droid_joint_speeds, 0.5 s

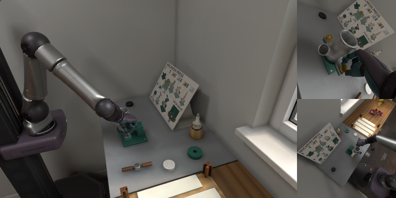R joints 32 25 -3 108 53 47 -109, 475 -155 102, 0 -1 -100, 81 58 0, 1, tips 1 36 125, 29 59 126, 7 44 69, -10 40 62, -22 41 56. Torso joints 613. Base. Camera 403 -882 700, 22 84 -50, 96 -28 -5

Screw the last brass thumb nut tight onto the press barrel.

[0.00, 0.00, 0.00, 0.00, 0.00, 0.00, 0.00, 1.00, 0.010, -0.003, -0.005, -0.006, 0.004, -0.001, 0.000, 0.000, 0.002, 0.000, 0.000, 0.000, -0.001, -0.001, 0.002, 0.000, 0.000, 0.000, 0.000]
